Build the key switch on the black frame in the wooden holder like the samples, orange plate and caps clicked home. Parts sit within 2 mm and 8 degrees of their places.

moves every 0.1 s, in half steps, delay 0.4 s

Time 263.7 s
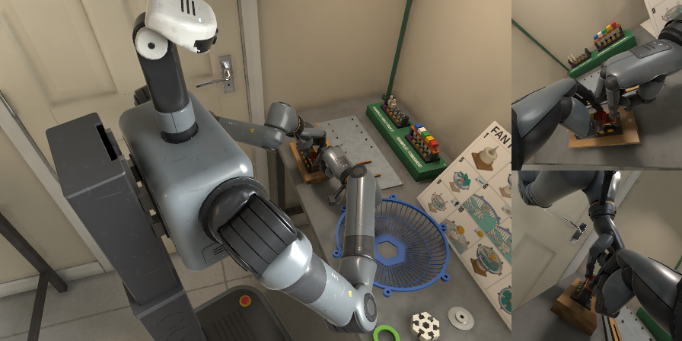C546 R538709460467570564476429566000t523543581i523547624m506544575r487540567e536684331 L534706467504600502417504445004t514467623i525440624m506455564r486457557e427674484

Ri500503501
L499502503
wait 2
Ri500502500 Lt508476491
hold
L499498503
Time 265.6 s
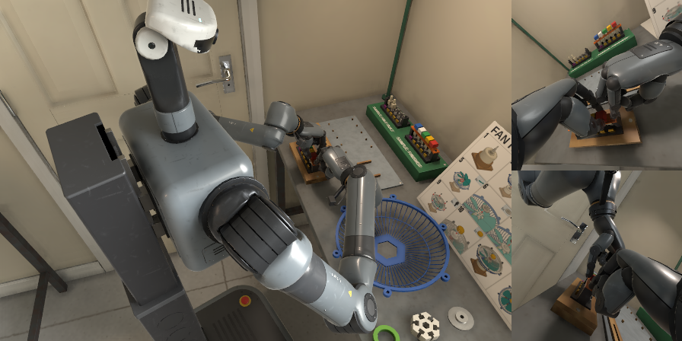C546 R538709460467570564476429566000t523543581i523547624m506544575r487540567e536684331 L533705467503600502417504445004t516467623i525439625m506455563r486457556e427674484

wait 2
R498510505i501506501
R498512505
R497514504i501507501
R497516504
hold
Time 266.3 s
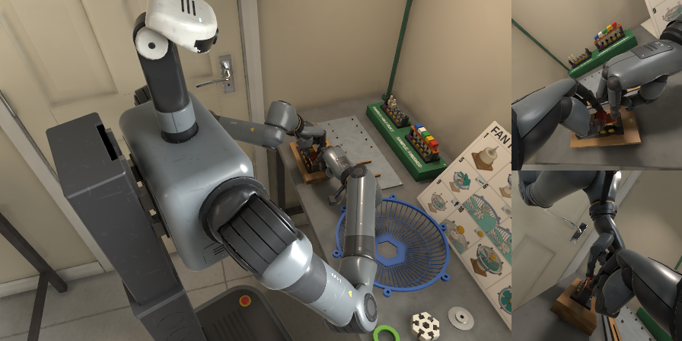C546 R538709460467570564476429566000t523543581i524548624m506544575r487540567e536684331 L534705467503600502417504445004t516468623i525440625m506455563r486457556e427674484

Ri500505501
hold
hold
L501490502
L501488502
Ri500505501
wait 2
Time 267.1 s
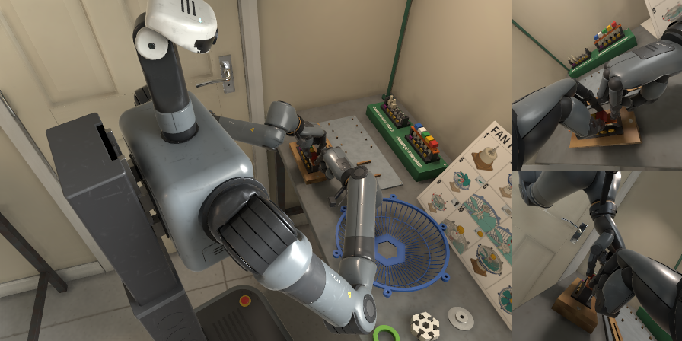C546 R538709460467569564476428565000t523543581i524549624m506544575r487540567e536684331 L534705467503600502417504445004t516468623i525440625m506455563r486457556e427674484

R498516505
R498518505i501506501 Lt502481493i498519491
L497508504t501489496i499510496
Lm500500501r500500501
Ri500504501 Lt500504503i500495503m500501511r500503511
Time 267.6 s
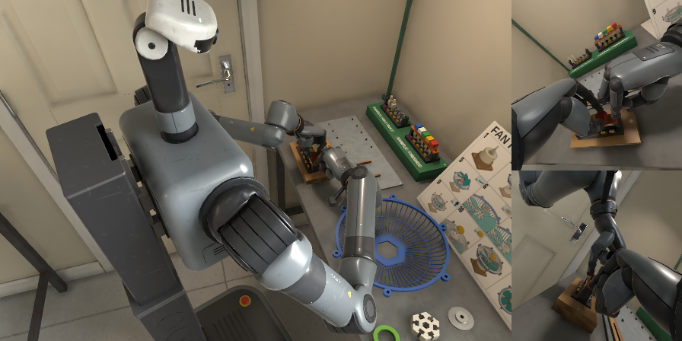C546 R538709460467569564476428565000t523543581i524549624m506544575r487540567e536684331 L534703467504600502417505445000t518460621i524450621m506455563r486457556e428674484

Lt500502503i500497503
hold
Ri500504500 Lt500499501i500503501
R502502504500500500500 L502502504500500500500t501497499i500506498r500499500
Ri500503500 Lt502486495i499516493m500500498r500500497
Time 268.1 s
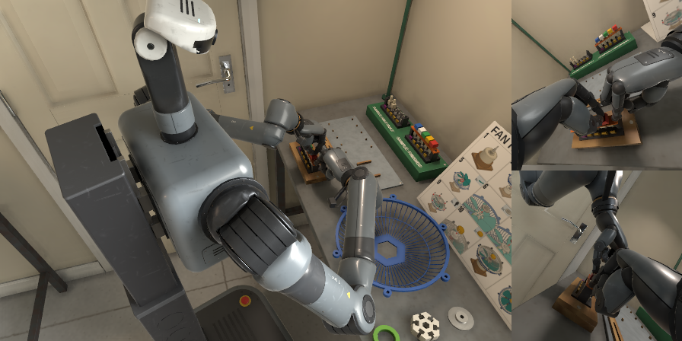C546 R538710460467569564476428565000t523544581i524550625m506544575r487540567e536685331 L534703467504600502417504445000t517459621i524449623m506456566r487458559e428674484

L500504504t503477490i498524487m500500497
Lt504475489i498524487m500500497r500500497
Lm500500497r500500497
L501502502m500500497r500500497
Lt506479490m500500497r500500497
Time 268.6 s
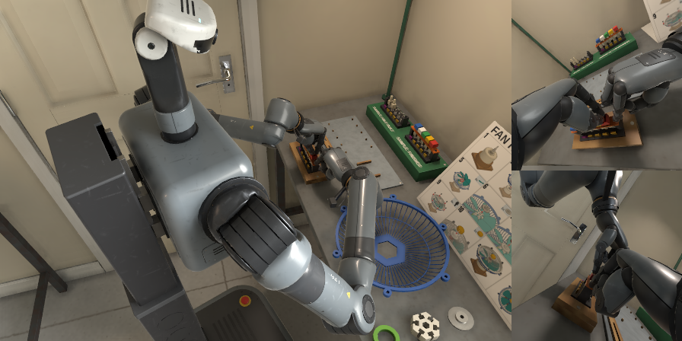C546 R538709460466569564476428565000t523544581i524549624m506544575r487540567e536685331 L534702467505600502417505445000t517458623i524449624m506456574r487460566e428674484

L502498499t507483492i499516490m500500497r500500497
L500496500m500500497
Lt507485493m500500497r500499497
Li499513492m500500497
Lm500500497
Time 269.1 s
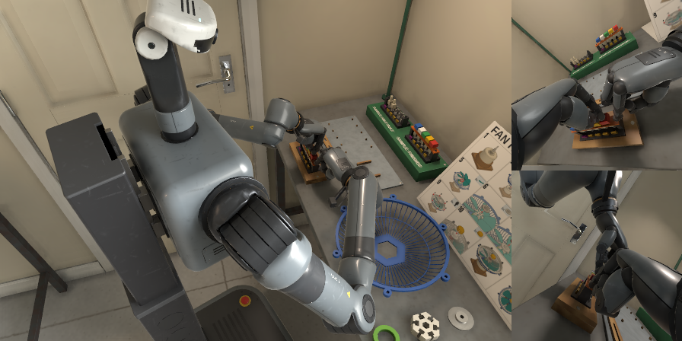C546 R538709460466569564476428565000t523544581i524549624m506544575r487540567e536685331 L534703467504600502417505445000t512451620i523457621m506456569r487460561e428674484

L501500502i499512493m500500497r500499499
Lt505493497i499505498m500500497r500499498
Lt504500500i500498501m500500497r500499498
Lt503506502i500494503m500500497r500499498
Lm500501500r500500501
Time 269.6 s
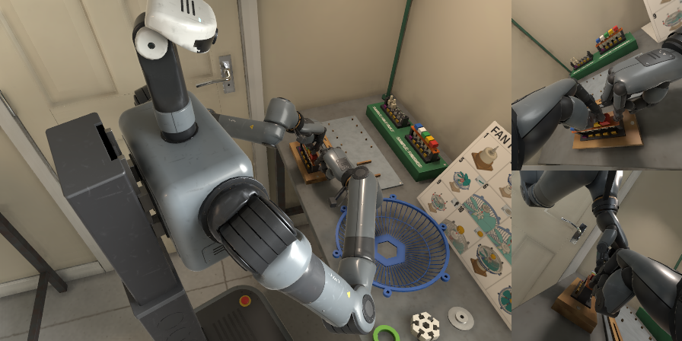C546 R538709460467569564476428565000t523544581i524549624m506544575r487540567e536685331 L534702467504600502417505445000t512450620i523459620m506454566r487459557e428674485

Lt503504501i501495502m500501503r500500503
Lm500501504r500501504
Lt502503501m500501504r500501504
Li500495502
Lt502504501
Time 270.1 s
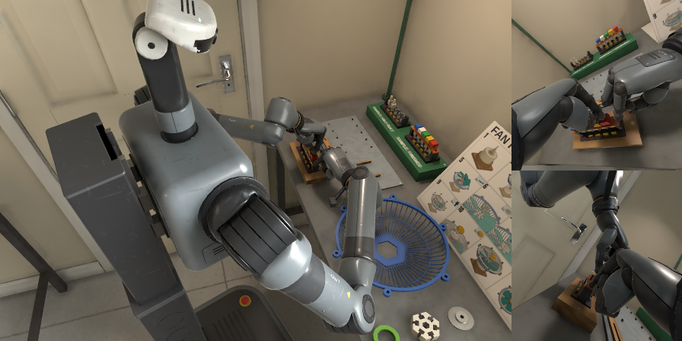C546 R538709460467569564476428565000t523544581i524549624m506544575r487540567e536685331 L534702467504600502417505445000t512453620i523455623m506455563r486458556e428674485

Lm500500501r500500501
Lt501505501i501494503m500500501
Lt500510502i501488504m500500503r500501502
Lt501518502i502480504m500500505r500501504
Lt500521502i502475504m500500506r500501505
Ri500505501 Lt501515501i501486501r500500504
Ri500505501 Lt502507500i501494499
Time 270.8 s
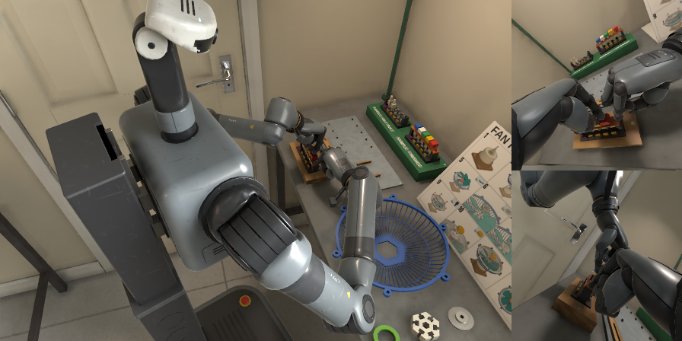C546 R538709460467569564476428565000t523544581i524549624m506544575r487540567e536685331 L534702467504600502417505445000t511454620i523455623m506456569r487459561e428674485

Lt503502501
hold
Ri500504501
Lt501500500
Li500501499
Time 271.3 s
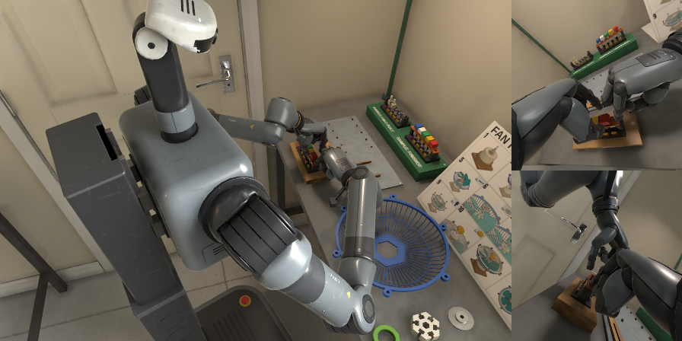C546 R538709460467569564476428565000t523544581i524549625m506544575r487540567e536685331 L534702467504600502417505445016t513476622i525431627m506456575r487460566e428674485

Lt501499500
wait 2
L500512500t501500501
L498522501
L498524501
L500518500498500501500
L501512502
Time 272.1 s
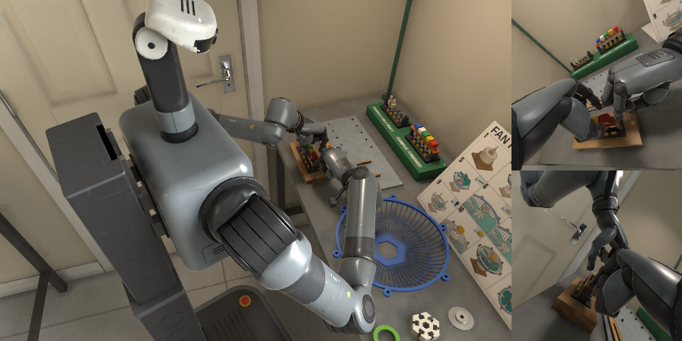C546 R538709460467569564476428565000t523544581i524549625m506544575r487540567e536685331 L534702467504600502417505445015t516475623i525432625m506456575r487460566e428674485

Ri500505501 L501508502
Ri500504501
hold
hold
R501508502i500505501
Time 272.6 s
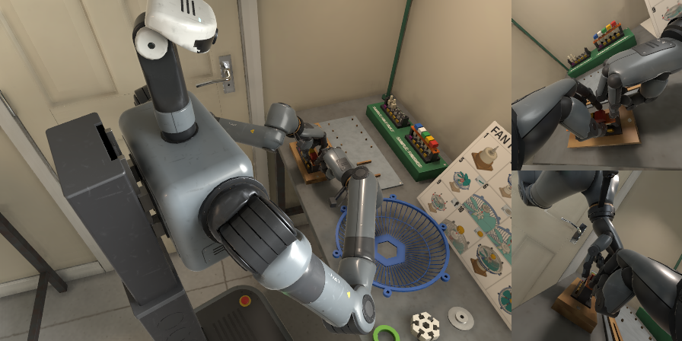C546 R538709460467569564476428565000t523544581i524549625m506544575r487540567e536685331 L534707467504600501417504445015t516475624i525432625m506456575r487460566e427675483

R501512502
R501514502
R501518502
R501520502
R501522502
Ri500501500
hold
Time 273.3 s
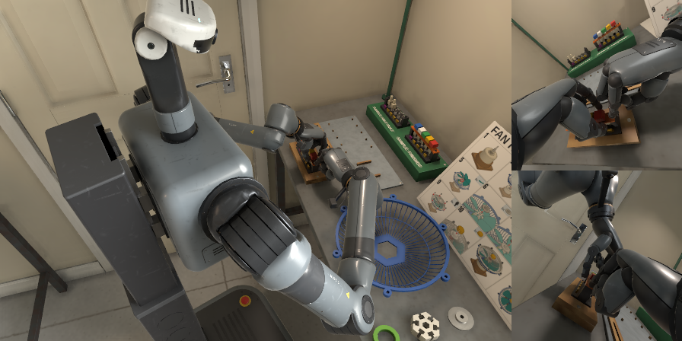C546 R538710459467569565476427565000t523544581i524551625m506544575r487540567e535685331 L534707467504600501417504445015t516475624i525432625m506456575r487460566e427675483

hold
Lt501494500i500504500
Ri500499499
Ri500498499 Lt500494500i499504500
Lt500495500i500504500
Ri500497499 Lt500495500i500504500
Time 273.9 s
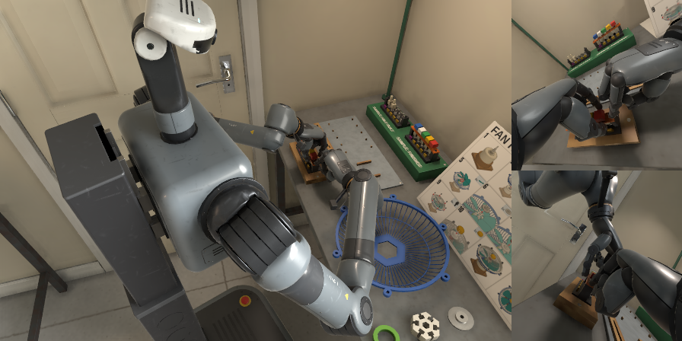C546 R538710459466568565476427564000t523544581i524554626m506544575r487540567e535685330 L534707467504600501417504445015t516475624i525432625m506456575r487460566e427675483

Ri500497499 Lt501494498i500505498
Ri500496498 Lt502481493i499518493m500500497r500500498
Ri500495498 Lt504470486i498529485r500500497
Lt505467484i497532483m500500497
Ri500494498 Lt506468485i497532483m500500497r500500497
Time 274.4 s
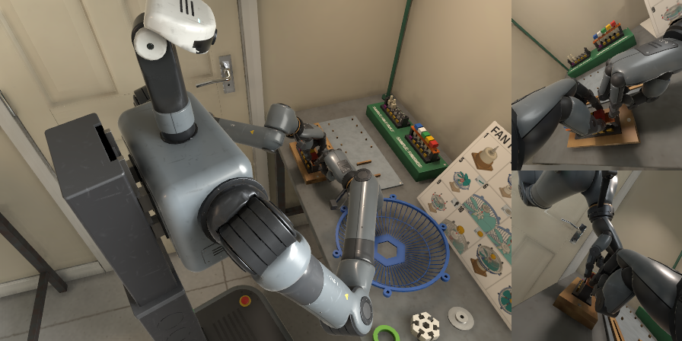C546 R538710459466568565477427564000t523544581i524553626m506544575r487540567e535685330 L534707467504600501417504445006t517468624i525437625m506456575r487460566e427675483

Lm500500497r500500497
Ri499493497 Lt508469485m500500497
Lt509468485m500500497r500500497
hold
Ri499492497 Lm500500497r500499497
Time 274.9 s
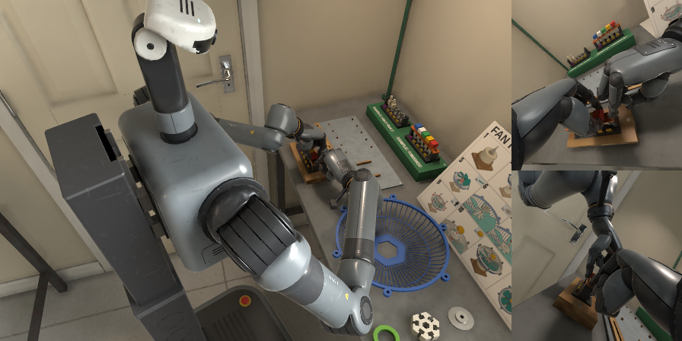C546 R538710459466568565477427564000t523544581i524553625m506544575r487540567e535685331 L534707466504600501417504445001t513465623i525439624m506456570r487459562e427675483

hold
Lt509468485m500500497r500499498
Ri499492497 L501500506
L501496506
Ri499491496 L501492506t510468485m500499499r500499499
L503488505
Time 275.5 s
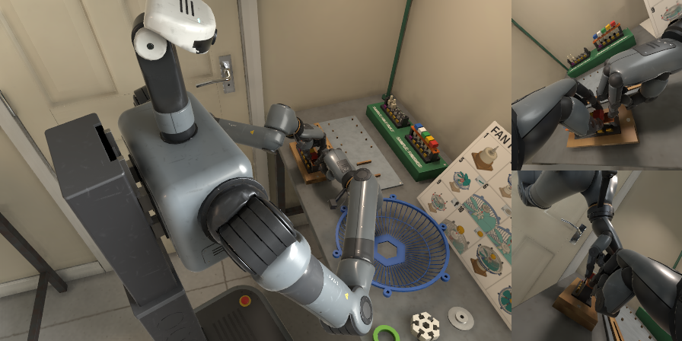C546 R538710459466568565477427564000t523544581i524551625m506544575r487540567e535685331 L534707467504600501417504445002t514465623i525439624m506456566r487459558e427675483

L503484505
L503480505
L503480505
hold
Ri499491496
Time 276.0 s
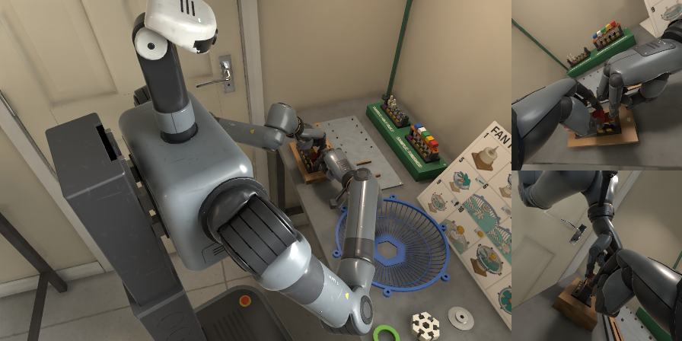C546 R538710459466568565477427564000t523544581i524551625m506544575r487540567e535685331 L533707467503600501417503445003t515466623i525439624m506455563r486457556e427675483

hold
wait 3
L504502503
hold
hold
Lt510468484i497532482
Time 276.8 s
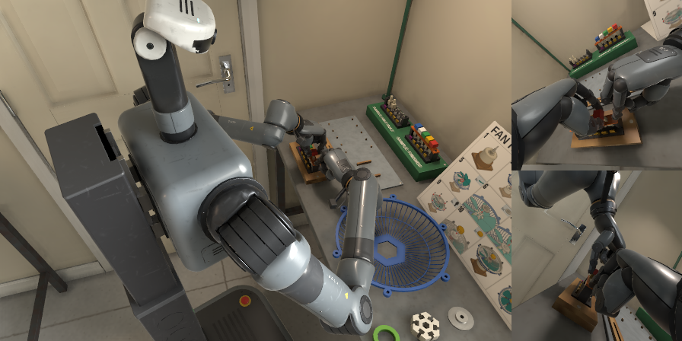C546 R538710459466568565477427564000t523544581i524550625m506544575r487540567e535685331 L534704467504600501417504445002t515466623i525439624m506455563r486457556e427674484

hold
Lt511470486i498530485
Ri499490496 Lt510477491i498524490
L502500504t509481493i498520492
Lt506484495i498517494
Lt504487496i499516494
Lt502488496i498514495
Lt502489497i499513496
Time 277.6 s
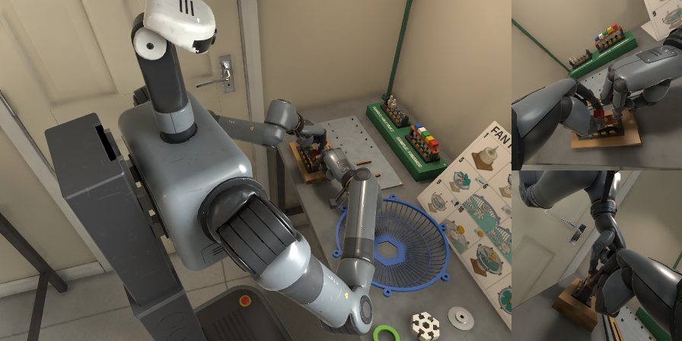C546 R538710459466568565477427564000t523544581i524550625m506544575r487540567e535685331 L534704467504600501417504445004t519466623i525438625m506455563r486457556e427674484

Li499512496
Lt502490497i499511496
R503522501 Li499510497
R502512499 Lt501490497i499509497
R503498496
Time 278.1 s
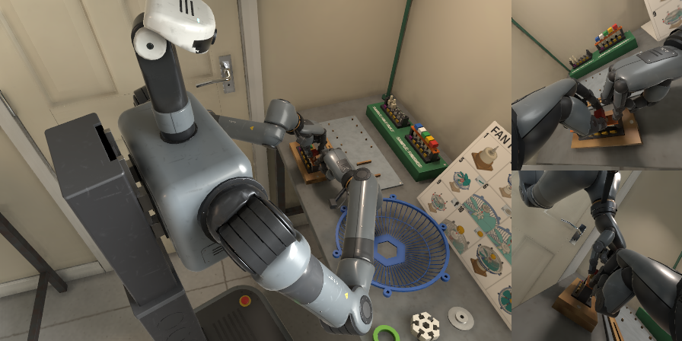C546 R538710459466568565477427564000t523544581i524550625m506544575r487540567e535685331 L534704467504600501417504445005t519468624i525438625m506455563r486457556e427674484

R505482487 L503500501
R508466474i499493497
R510454460i500499500
R512450450i500501500 Lt501491498
R512444441e512474441
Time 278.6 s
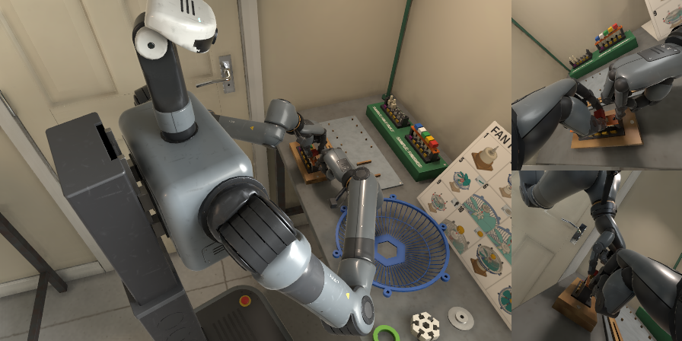C546 R539708458467569564476428565000t523543581i523545623m506544575r487540567e536685329 L534704468504600501417504445005t519468624i525438625m506455563r486457556e428675484

R510440433i500502501
R507440426
R501440422
R495440420
R492444424
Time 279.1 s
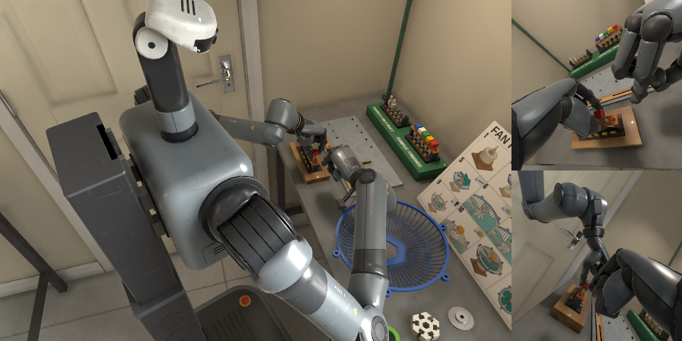C546 R541696446467569564476428565000t523543581i523546623m506544575r487540567e538680318 L534704467504600501417504445005t518468624i525438625m506455563r486457556e428674484

R493450430
R495456438
R495462447e483472455
R496466455
R498472463
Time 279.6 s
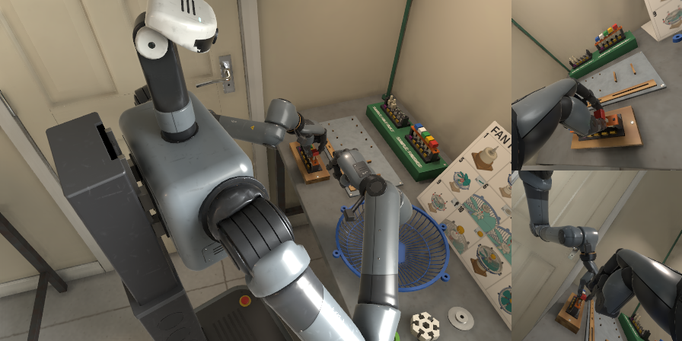C546 R541679423467569564476428565000t523543581i524548624m506544575r487540567e534670295 L534704467504600501417504445005t518468624i525438625m506455563r486457556e428674484

R498480472
R498490486
hold
R500500500
hold
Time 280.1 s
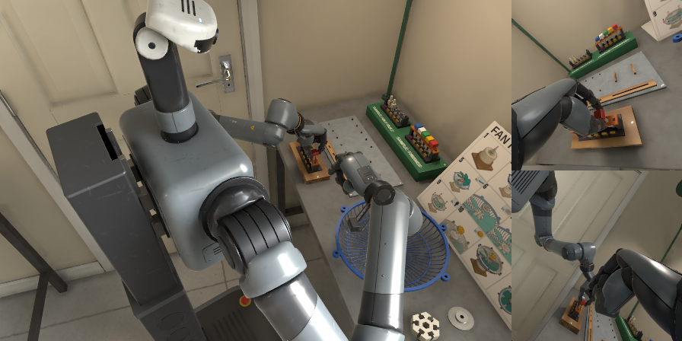C546 R540670412467569564476428565000t523543581i524548624m506544575r487540567e529665286 L534704467504600501417504445005t518468624i525438625m506455563r486457556e428675484

hold
L499502498503506501500
L499504498505514502500t500491497i499508497
L499506498505516502500
L499506498504516503500
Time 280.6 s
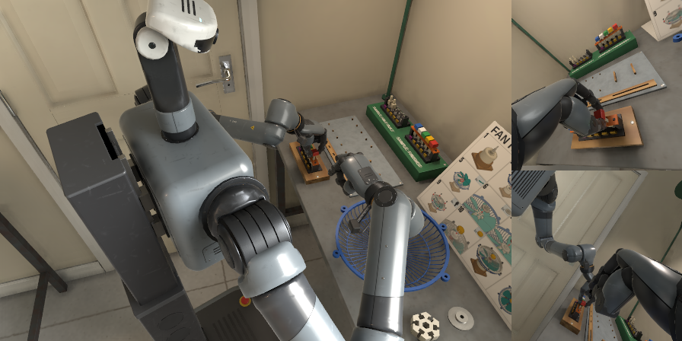C546 R539670411467569564476428565000t523544581i524548624m506544575r487540567e528665285 L534704467504600501417504445005t518468624i525438625m506455563r486457556e428675484

L499502498503510501500
hold
L500500500500500500500
hold
hold
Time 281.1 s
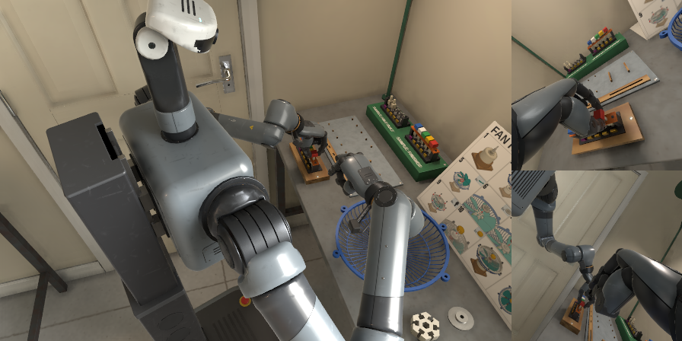C546 R539670411467569564476428565000t523544581i524548624m506544575r487540567e528665285 L534705467502600505411504456005t516468623i525438624m506455563r486457556e427672486

hold
hold
L497498499
hold
L499498498
Lt503491498
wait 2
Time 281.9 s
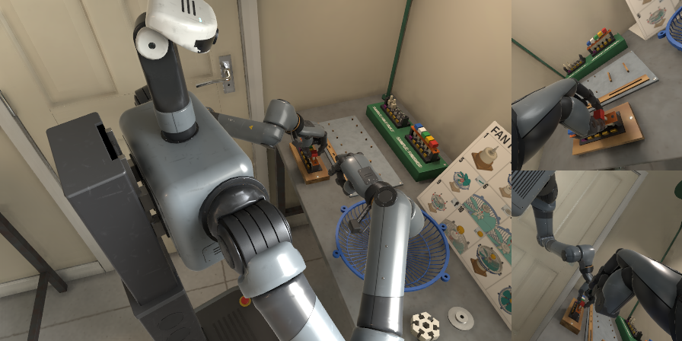C546 R539670411467569564476428565000t523544581i524548624m506544575r487540567e528665285 L534705467502600505411504456005t516468623i525438624m506455563r486457556e426672486

L500502500500496500500
L500504500500490500500
L499506498500490500500
L501508497
L500510500
R500500500 L500510500
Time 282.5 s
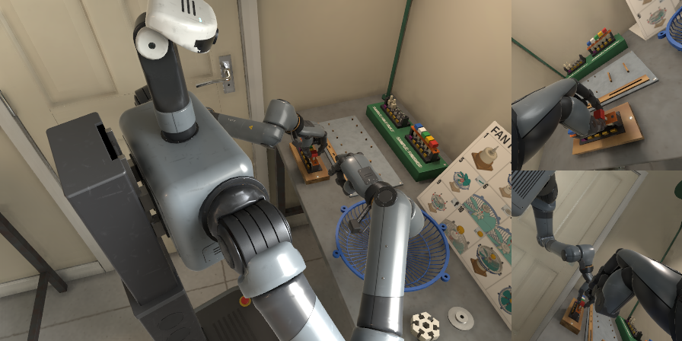C546 R539670411467569564476428565000t523544581i524548624m506544575r487540567e528665285 L534704467502600505411504455005t517468624i525438624m506455563r486457556e427673486

hold
L500502500
hold
hold
hold
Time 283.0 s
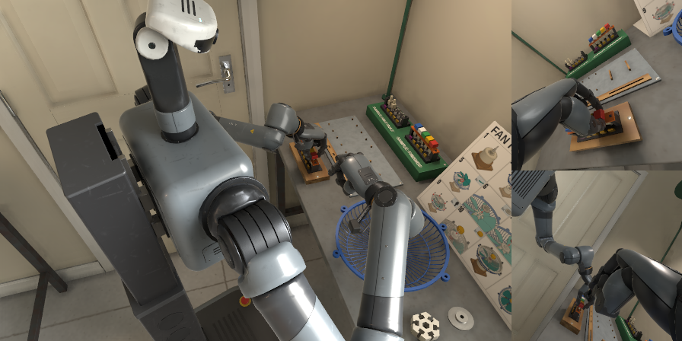C546 R539670411467569564476428565000t523544581i524548624m506544575r487540567e528665285 L534707467502600505413504451005t517468624i525438624m506455563r486457556e427674484

Lt501495499i500504499
Lt499500500i500501500
Lt500501500i500499500
Lt500502500i500498500
Lt501502500i500498500
Lt500503500i500497500
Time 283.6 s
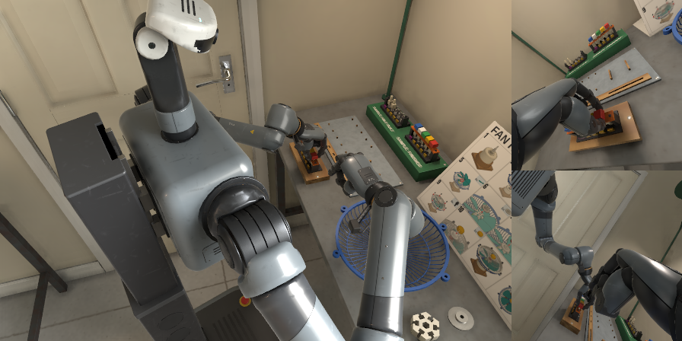C546 R539670411467569564476428565000t523544581i524548624m506544575r487540567e528665285 L534707467502600505413504451005t517468624i525438624m506455563r486457556e427674484

Lt500505500i500497500m500500502r500501502
Li500498500m500501505r500501505
Lm500502507r500502506
Lm500501508r500502506
L500492500i500499500m500500506r500501505
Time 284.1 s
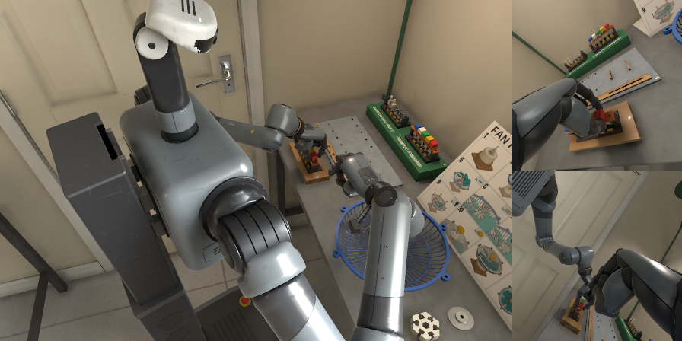C546 R539670411467569564476428565000t523544581i524548624m506544575r487540567e528665285 L534707467502600505413504451010t517471624i525435625m506455563r486457556e427674484

L500478500r500500504e506490508
L500466500m500500502
L500462500
L500470500m500500501
L500484500
